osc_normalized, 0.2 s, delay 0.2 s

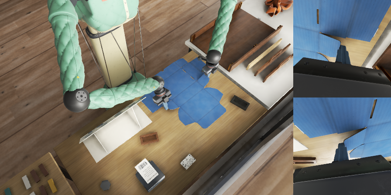R 646 -9 30, 42 3 -91, -7 100 0, 0. L 618 376 28, 0 0 -100, -8 100 0, 0. Base. Camera 1163 -440 1333, -43 25 -87, 57 82 -5

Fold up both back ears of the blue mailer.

[-0.012, 0.167, 0.070, 0.026, 0.001, 0.007, 1.00, 0.014, -0.169, 0.068, -0.030, -0.006, 0.000, 1.00, 0.000, 0.000, 0.000]
